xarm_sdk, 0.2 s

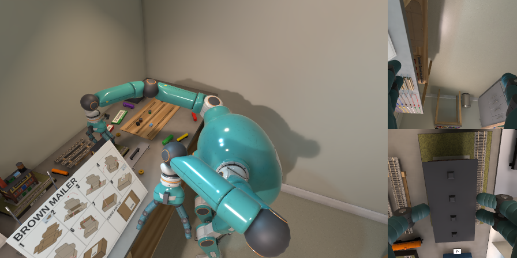R 619 -100 105, -2 0 -100, -92 38 2, 58, tips 0 -38 137, 12 38 139, -12 38 139. L 299 381 207, 12 47 -88, -96 27 1, 126, tips 0 75 145, 12 -74 147, -12 -74 147. Base. Camera 273 717 866, -9 -77 -63, -100 6 6
right.set_servo_cartesian([618.9, -99.8, 105.0, 178.7, -0.3, -112.5])
right.set_gripper_position(392)
right.move_thumb(0.0, -37.8, 137.2)
right.move_index(11.5, 37.5, 139.1)
right.move_middle(-11.5, 37.6, 139.1)
left.set_servo_cartesian([299.2, 381.4, 207.4, 179.4, 28.7, -105.7])
left.set_gripper_position(850)
left.move_thumb(0.0, 75.2, 145.4)
left.move_index(11.5, -74.1, 146.5)
left.move_middle(-11.5, -74.1, 146.5)
base.move(0.0, 0.0, 0.0)

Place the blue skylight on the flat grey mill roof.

right.set_servo_cartesian([618.4, -100.6, 117.0, 178.7, -0.2, -112.5])
right.move_thumb(0.0, -37.8, 136.2)
right.move_index(11.5, 35.9, 136.7)
right.move_middle(-11.5, 36.0, 136.7)
base.move(0.0, -0.1, 0.0)
